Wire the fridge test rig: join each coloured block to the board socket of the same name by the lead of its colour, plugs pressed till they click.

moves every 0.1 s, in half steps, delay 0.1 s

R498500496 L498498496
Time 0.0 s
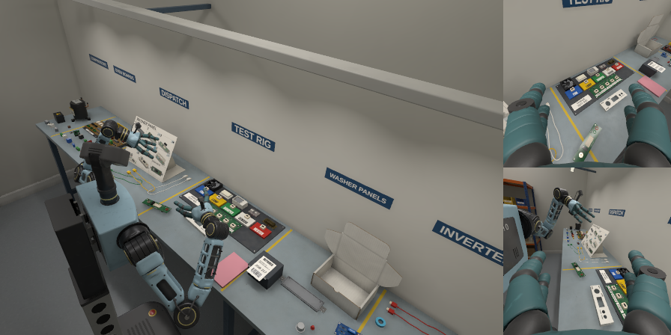C534 R449718504445507583582489556112t519434631i519566631m481566631r481434631e455768410 L388710593586550512516496401112t519566631i519434631m481434631r481566631e300747578

hold
hold
R499498498
L499500498
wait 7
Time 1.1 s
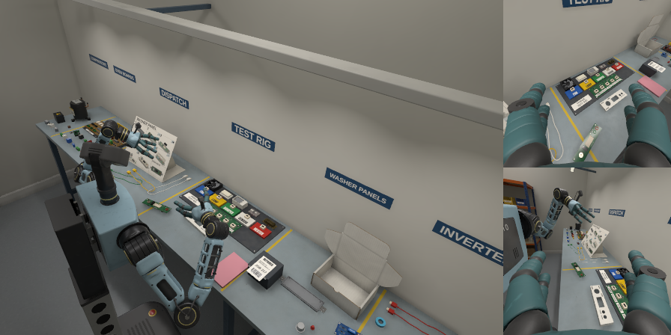C534 R449718504445507583582489556112t519434631i519566631m481566631r481434631e455768410 L388710593586550512516496401112t519566631i519434631m481434631r481566631e300747578

hold
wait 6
B502501504
B506504514
B512508528
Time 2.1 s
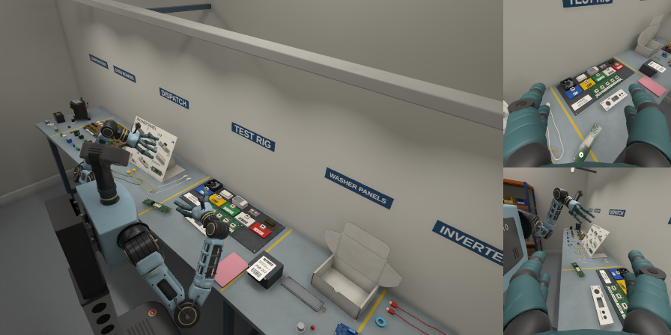C534 R449718505444507583582489556112t519434631i519566631m481566631r481434631e455768411 L387710593586550512517496402112t519566631i519434631m481434631r481566631e300747578

B518512541
B523515553
B527519564
B530521572
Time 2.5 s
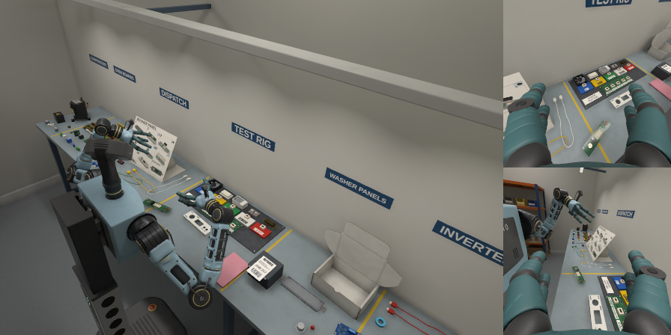C534 R447718524434507575574489566112t519434631i519566631m481566631r481434631e464768428 L375710604584550523529496404112t519566631i519434631m481434631r481566631e292747578

B532523576
B533523578
B533524578
B531523575
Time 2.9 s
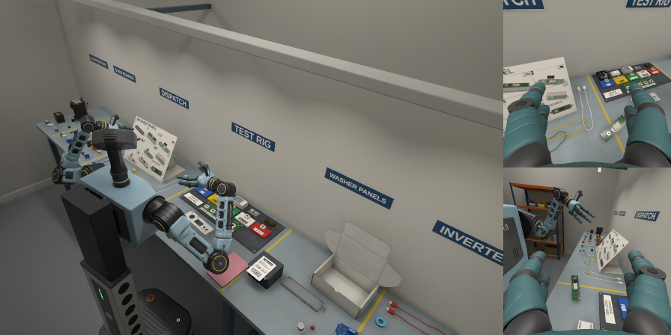C534 R438718557419507559558489581112t519434631i519566631m481566631r481434631e476768466 L350710619576550541549496413112t519566631i519434631m481434631r481566631e275747575

B529521569
B525517560
B521514549
B516510537
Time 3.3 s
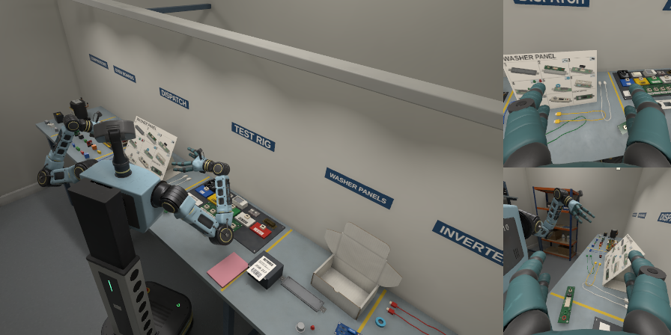C534 R424718583410507542541489590112t519434631i519566631m481566631r481434631e479768502 L326710628567550554565495424112t519566631i519434631m481434631r481566631e261747569

B510506523
B504503510
hold
hold
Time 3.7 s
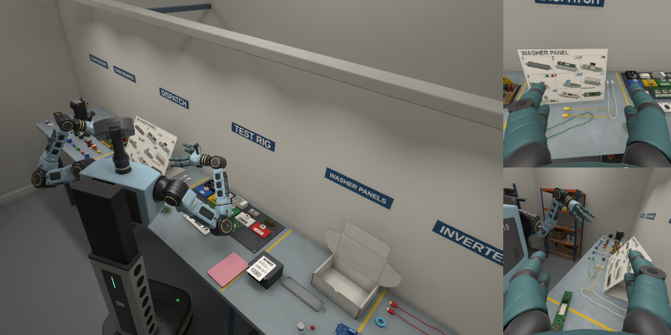C534 R420718590407507537536489593112t519434631i519566631m481566631r481434631e478768516 L319710629564550558569495428112t519566631i519434631m481434631r481566631e256747567

hold
hold
hold
hold
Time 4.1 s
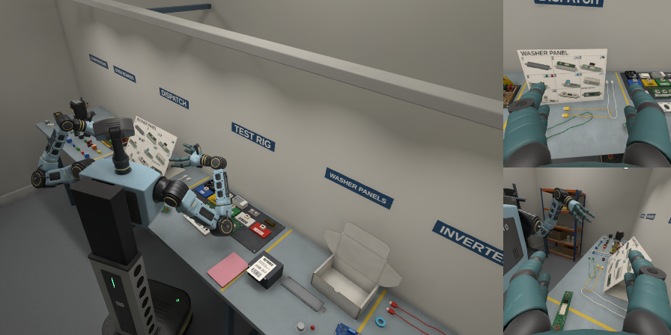C534 R420718590407507537536489593112t519434631i519566631m481566631r481434631e478768516 L319710629564550558569496428112t519566631i519434631m481434631r481566631e256747567

hold
hold
hold
R500502500501500497500t500501500i500499500m500499500r500501500
R498510510502496490500t500512500i500488500m500488500r500512500
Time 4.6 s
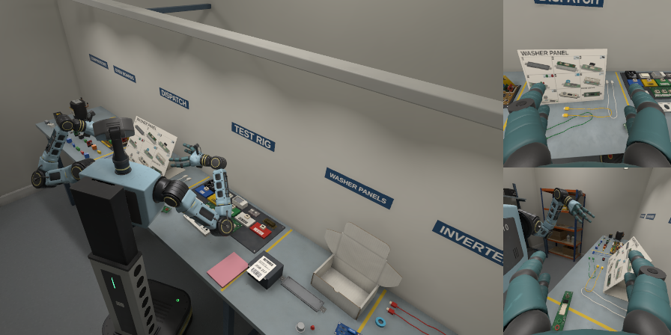C534 R420718590407507537536489593112t519434631i519566631m481566631r481434631e478768516 L319710629564550558569496428112t519566631i519434631m481434631r481566631e256747567

R497524521505492478500
R495540540506486462500t500511500i500489500m500489500r500511500
R492554557508482447500t500510499i500490499m500490499r500510499
R490562567509480437500t500511500i500490500m500490500r500511500
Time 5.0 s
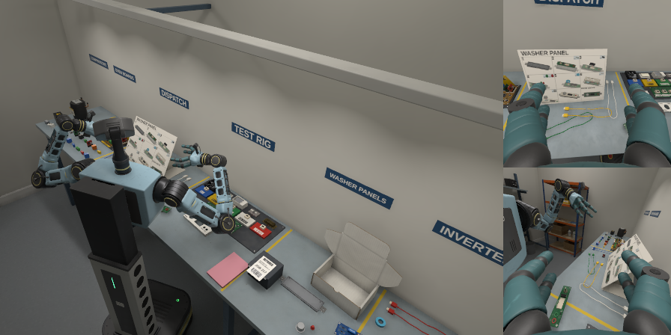C534 R419721593407515534532484593093t519446631i519555632m481555632r481445632e481766520 L319710629564550558569496428112t519566631i519434631m481434631r481566631e256747567

R490566571510478433500t500511500i500489500m500489500r500511500
R491566573510478430500t500512500i500489500m500489500r500511500
R490566571510478430500t500512500i500489500m500489500r500511500
R489566572511478428500t500512500i500489500m500489500r500511500
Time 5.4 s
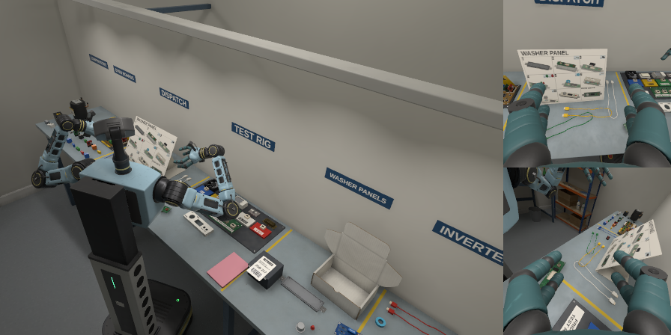C534 R418731603413543525513472595069t519459631i519543631m481543631r481457631e484757534 L319710629564550558569496428112t519566631i519434631m481434631r481566631e256747567

R489566572511478428500t500512500i500489500m500489500r500511500
R487564573511478428500t500512500i500488500m500488500r500512500
R487564573512478429500t500505500i500488500m500488500r500512500
R487564573512478429500t500505500i500494500m500494500r500506500
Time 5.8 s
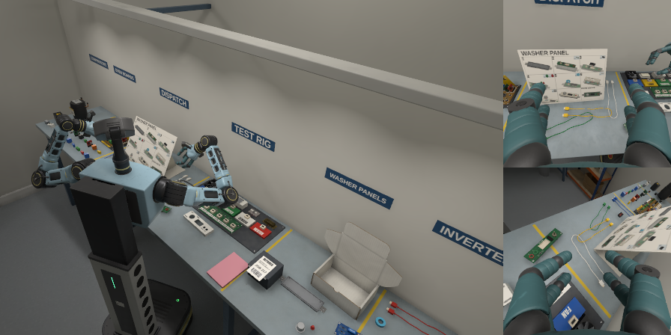C534 R416742615431570518490466594042t519473631i519531632m481531632r481469632e482749550 L319710629564550558569496428112t519566631i519434631m481434631r481566631e256747567

R486566571512478429500i500494500m500494500r500506500
R486568571512478429500t500510497i500488496m500488496r500512496
R486570571512478429500t500501499i500497499m500497499r500503499
R484572572512476429500t500499500
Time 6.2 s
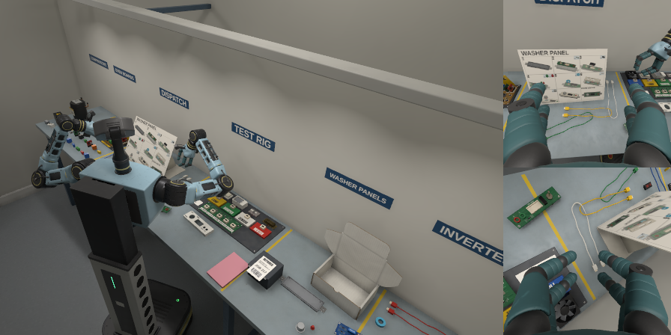C534 R415753626458590515467469589027t519479631i519522631m481522631r481478631e475742562 L319710629564550558569496428112t519566631i519434631m481434631r481566631e256747567

R484574572512476429500i500503501m500503501
R484578572513476431500i500502501m500502501
R485582570513476431500r500499501
R486588567514478433500
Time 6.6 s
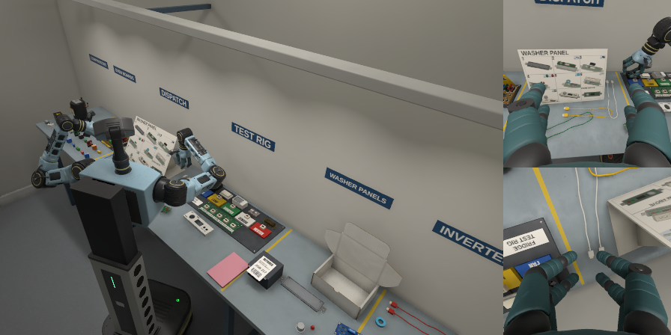C534 R413764638491598517447481583026t519479631i519521631m481521631r481479630e464736572 L319710629564550558569496428112t519566631i519434631m481434631r481566631e256747567

R485590561512478438500
R490582547510484453500
R493566530508488467500
R496544515
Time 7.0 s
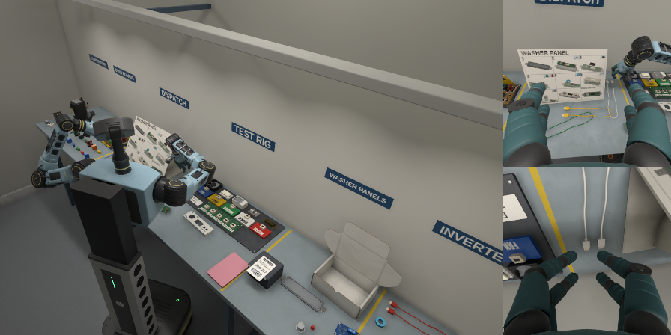C534 R412778648520595522434496575027t519478631i519522631m481522631r481479631e452735579 L319710629564550558569496428112t519566631i519434631m481434631r481566631e256747567

R498524505505496491500
hold
hold
hold
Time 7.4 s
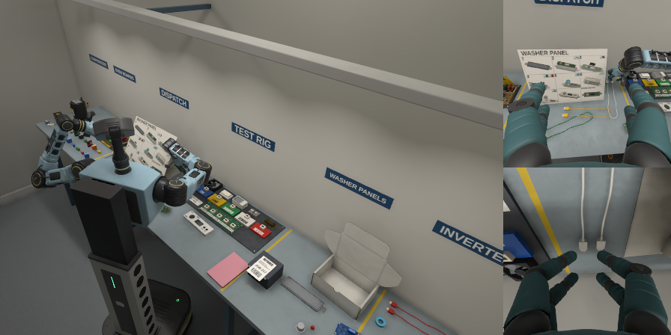C534 R412783650527593525432500574027t519478631i519522631m481522631r481479631e449736579 L319710629564550558569496428112t519566631i519434631m481434631r481566631e256747567

hold
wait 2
R502498495
hold
hold
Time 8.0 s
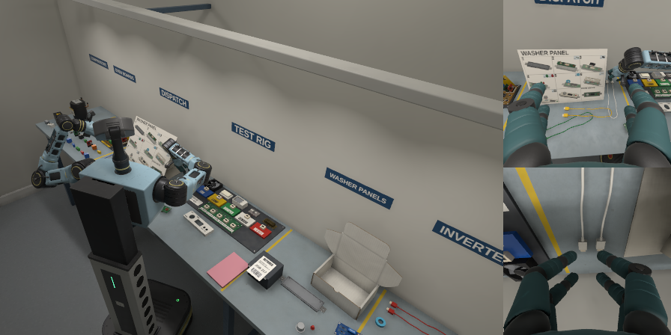C534 R412783650527593525432500573027t519478631i519522631m481522631r481479631e449736579 L319710629564550558569495428112t519566631i519434631m481434631r481566631e256747567

hold
R504510494505500496500
R505522493510500488500
R508538489516500483500
R508546489521500479500
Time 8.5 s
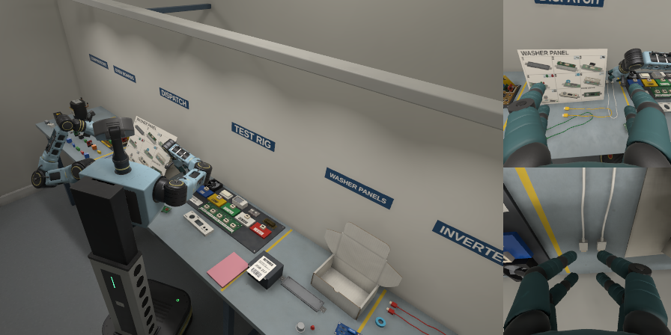C534 R412785650529592527432500573027t519478631i519522631m481522631r481479631e449737579 L319710629564550558569495428112t519566631i519434631m481434631r481566631e256747567

R508544489521500479500
R506536490516500483500
R505522493511500490500
R504512494506500495500
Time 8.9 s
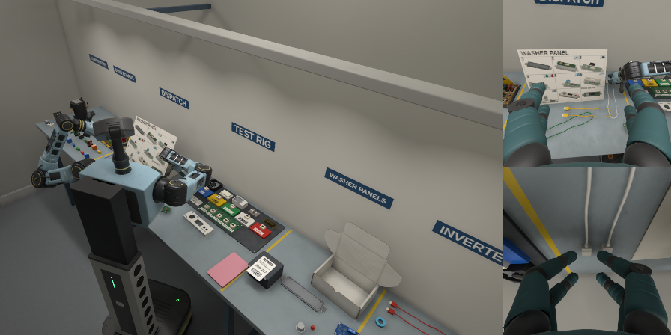C534 R413791649539585536432500574027t519478631i519522631m481522631r481479631e449740578 L319710629564550558569496428112t519566631i519434631m481434631r481566631e256747567

R503504496
hold
hold
Rt500501500r500501500
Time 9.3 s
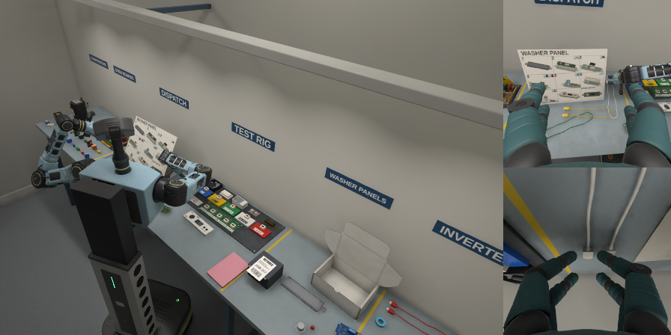C534 R414793648541583538432500574027t519478631i519522631m481522631r481479631e450741578 L319710629564550558569496428112t519566631i519434631m481434631r481566631e256747567

R502504499503500496500t500509497i500486495m500486495r500515495
R503508501507502492500t500503500i500497500m500497500r500503500
R504512503510502488500t500512496i500480493m500480493r500520492
R506512504509502491500t500502500i500496499m500496499r500505499
R509512505t500497502i500505502m500505502r500494502
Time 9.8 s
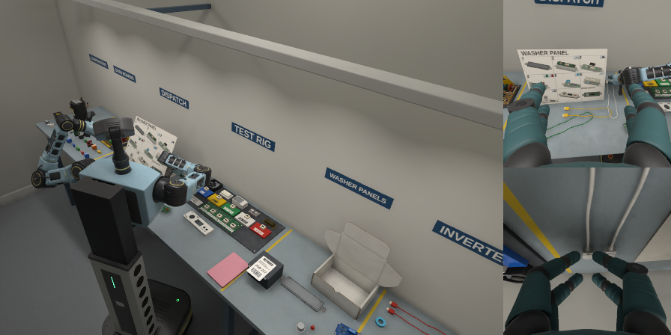C534 R414794649544581540433500574013t519484630i519514629m481514629r481487629e449741578 L319710629564550558569496428112t519566631i519434631m481434631r481566631e256747567

R509510505t500493503
R509510505r500490503
R509510505
R509510505
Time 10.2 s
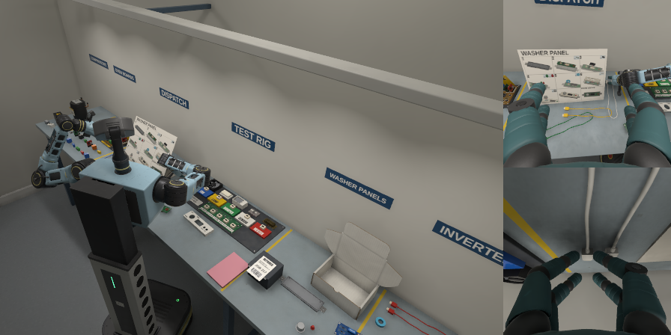C534 R415795650546579541433500574019t519482631i519517631m481517631r481483631e448742578 L319710629564550558569496428112t519566631i519434631m481434631r481566631e256747567

R507510501
R504508500
R502508499
R501508497
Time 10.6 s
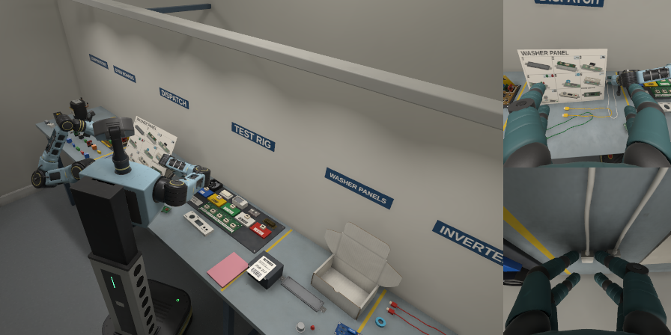C534 R416797651546579541433500574021t519481631i519518631m481518631r481482631e448743578 L319710629564550558569496428112t519566631i519434631m481434631r481566631e256747567

R501510497
R501498497
hold
hold
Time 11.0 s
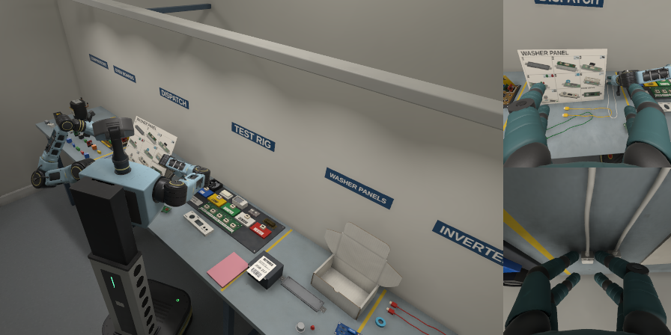C534 R416797651546579542433500574021t518481631i519518631m481518631r481482631e448743578 L319710629564550558569496428112t519566631i519434631m481434631r481566631e256747567

hold
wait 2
R500498496
R499498494t500505500i500495500m500495500r500505500
hold
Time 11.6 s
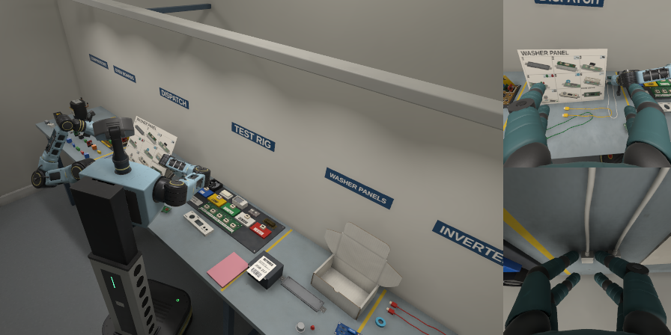C534 R416797651546579541433500574021t519481631i519519631m481518631r481482631e448743578 L319710629564550558569496428112t519566631i519434631m481434631r481566631e256747567

R499500494t500506500i500495500m500495500
Rt500506500i500495500m500495500r500505500
Rt500500499i500500499m500495500r500505500
Ri500500499m500495500
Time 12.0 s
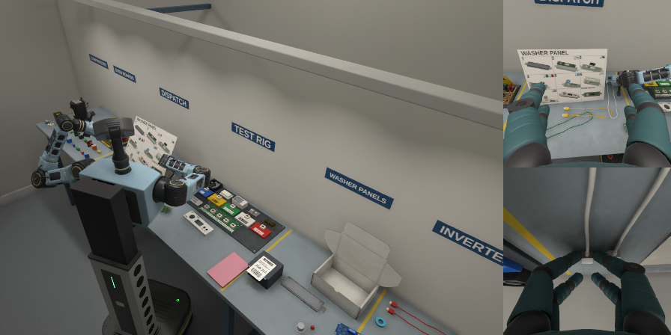C534 R416797650546579541433500574013t518486632i519515632m481513631r481486631e448743577 L319710629564550558569496428112t519566631i519434631m481434631r481566631e256747567

Rt500498500m500495500r500505500
Ri500501500m500495500r500505500
Rt500499500m500495500r500505500
Rt500504499i500494499m500494498r500506498
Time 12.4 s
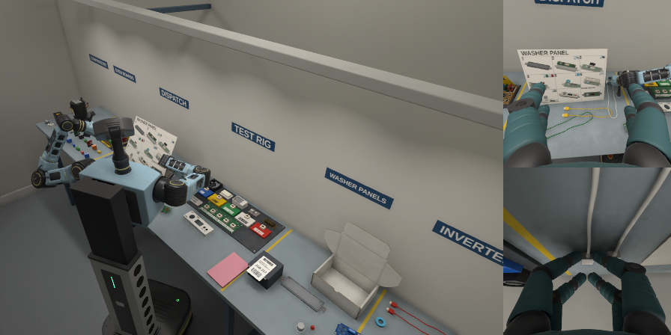C534 R416797650546579541433500574013t518486631i519515631m481508631r481492631e448743577 L319710629564550558569495428112t519566631i519434631m481434631r481566631e256747567

Rt500514494i500479491m500480489r500520489
Rt500523488i500468481m500469477r500531478
Rt500522487i500468478m500465473r500535473
Rr500534474
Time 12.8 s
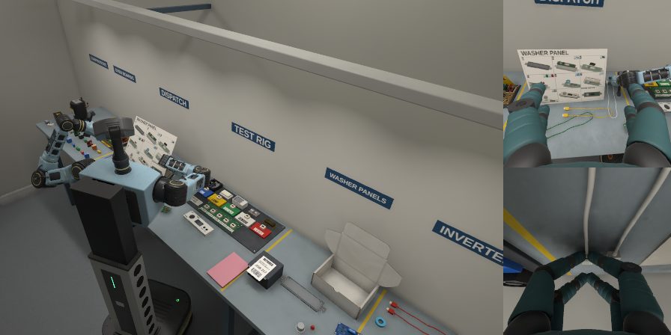C534 R416797650546579541433500574001t518491629i519508629m481505630r481495630e448743577 L319710629564550558569495428112t519566631i519434631m481434631r481566631e256747567

hold
hold
R497474495502496499500 Lt500488500i500512500m500512500r500488500
R492448493502492499500
R480414486504480500500 Lt500489500i500511500m500511500r500489500
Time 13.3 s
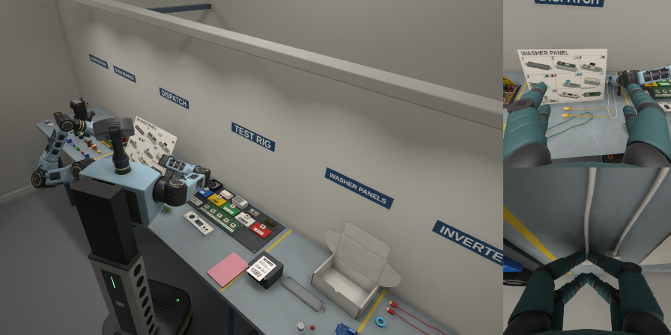C534 R415796650545579542432500574001t518491629i519508629m481504630r481495630e448743577 L319710629564550558569495428105t519560632i519439632m481439632r481561632e256747567

R467390478507468501500 Lt500489499i500510499m500510499r500490499
R456382473512456501500 Lt500489500i500511500m500511500r500489500
R451384468512452501500 Lt500489500i500511500m500511500r500489500
R448392466513450500500e539456494 L500504500501504502500t500488500i500512500m500512500r500488500
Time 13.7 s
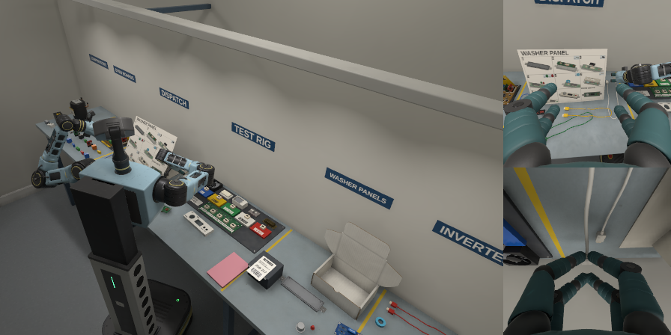C534 R410781647537577552421497562001t518491629i519508629m481504630r481495630e453738577 L319710629564550558569495428078t519546631i519452631m481452631r481548631e256747567

R448400466513448500500e537456493 L498512505499508503500t500488500i500512500m500512500r500488500
R448406466513448500500 L495524513498516505500t500488500i500511500m500511500r500489500
R448410467512448501500 L494534519498520505500t500488500i500512500m500512500r500488500
R448412467512448501500 L494542521499524507500t500489500i500512500m500512500r500488500
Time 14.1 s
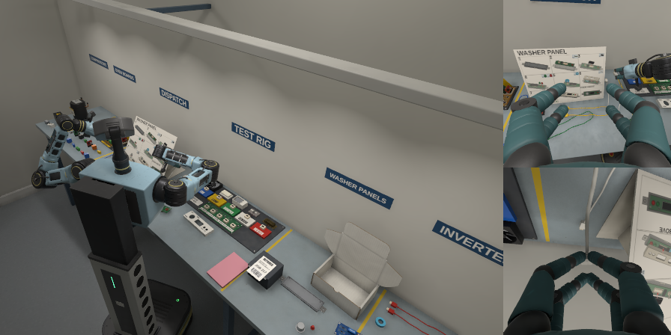C534 R402765643521573565408493538001t518491629i519508629m481504630r481495630e459732576 L319712630566551555565496424052t519532631i519464631m481464631r481536631e256747566

R447414468512448503500 L496546520499526507500t500495500i500511500m500511500r500489500
R448416467514446502500 L499548516499526507500t500496500i500506500m500506500r500494500
R448418467514446502500 L500548513498526505500t500496499i500505499m500505499r500495499
R448420467513448500500 L502550513500526504500t500487496i500517494m500517494r500483494
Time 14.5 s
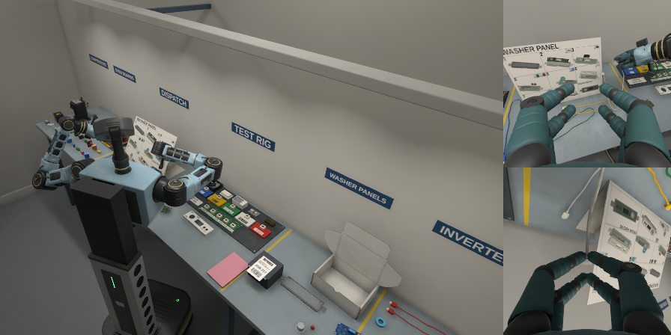C534 R393752639502568573401491511001t518491629i519508629m481504630r481495630e463727575 L318719633571554545555498416033t519524631i519475631m481475631r481525631e256749566

R448420467512448501500 L503552512500528504500t500499500i500501500m500501500r500499500
R449418469512448501500 L507554510500528504500t500503501
R449418469512448503500 L508554507502528504500i500493502m500493502r500507502
R449418469514448502500 L511554504501526502500
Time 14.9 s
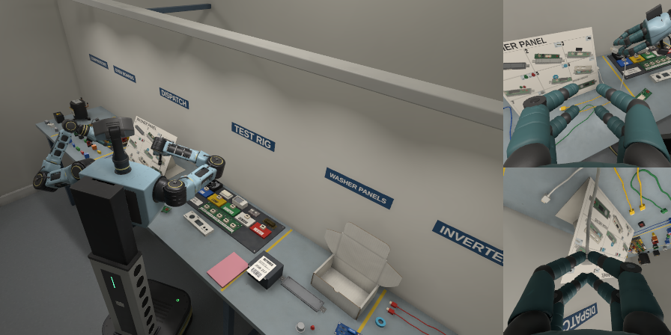C534 R384740634481564575402491483001t518491629i519508629m481504630r481495630e466723573 L319728635576555534542498409026t519521631i519479631m481479631r481521631e257750565

R449416469514448502500 L512554503501526502500
R449416469514448502500 L514554502501526502500
R447414470512446503500 L516556501503526501500
R447412470512446503500 L517554498503526501500e500500500
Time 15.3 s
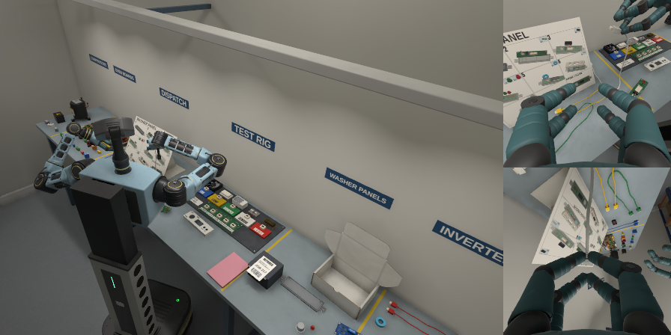C534 R376728630461559571410492457001t518491629i519508629m481504630r481495630e468720573 L320736636580556523529499404030t519523631i519477631m481477631r481523631e258752565

R447408470512446503500 L518554496503526501500e498498501
R447402470514448502500e486468507 L522552494503526501500
R449394469514448502500 L522552494503526501500
R450382471514450502500 L523552493504526500500
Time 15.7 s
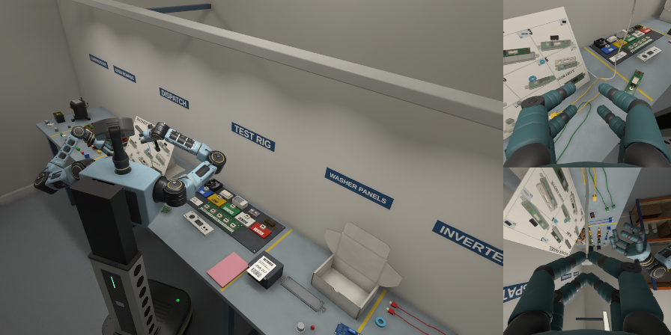C534 R367714626442554561426495433001t518491629i519508629m481504630r481495630e467716573 L323745636582556513515500401030t519523631i519477631m481477631r481523631e258752565

R453370472512454503500 L525550492504526500500
R465360479510464502500 L527550491504526500500
R477354485505476502500 L529548490505526502500
R488362490 L530548488504526503500
